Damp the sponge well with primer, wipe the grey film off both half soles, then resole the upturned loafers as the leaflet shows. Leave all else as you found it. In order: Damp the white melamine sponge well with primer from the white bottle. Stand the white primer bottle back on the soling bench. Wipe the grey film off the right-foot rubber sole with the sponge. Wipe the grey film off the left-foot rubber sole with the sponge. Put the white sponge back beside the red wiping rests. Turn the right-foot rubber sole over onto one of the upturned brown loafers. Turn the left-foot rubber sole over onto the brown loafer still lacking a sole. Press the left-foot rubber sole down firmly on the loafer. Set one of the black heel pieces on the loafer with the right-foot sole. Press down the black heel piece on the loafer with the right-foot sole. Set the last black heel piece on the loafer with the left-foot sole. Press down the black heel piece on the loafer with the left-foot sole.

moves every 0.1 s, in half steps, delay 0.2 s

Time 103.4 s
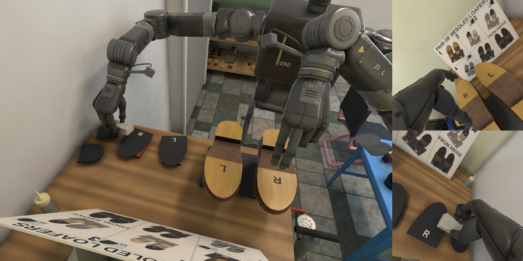C544 R442627380501600500451500413018t515528625i524562626m507561626r491541565l479539558e463585481 L547586334500600500535500594096t515512623i523394624m506394625r490460566l479461560e624578349

R525506416500556503500
R526506415501558501500
R526506415501558501500
R526504415500558503500
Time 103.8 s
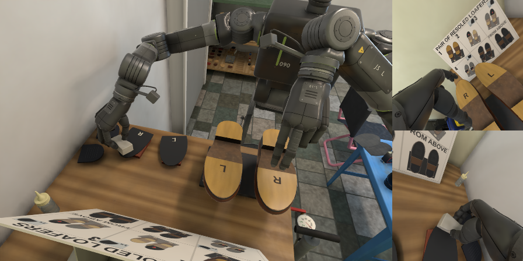C544 R446629362501600500420501440018t515528625i524562626m507561626r491541565l479539558e465598457 L547586334500600500535500594096t515512623i523394624m506394625r490460566l479461560e624578349

R525506416500558503500
R524512428500550503500
R519518443501540501500
R512524465500526500500
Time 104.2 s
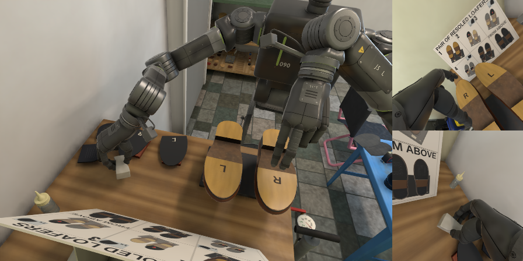C544 R450631347500600500404500473018t515528625i524562626m507561626r491541565l479539558e475602431 L548586334500600500535500594096t515512623i523394624m506394625r490460566l479461560e624578349

R507528483499514501500
R504524496
R503516500
hold
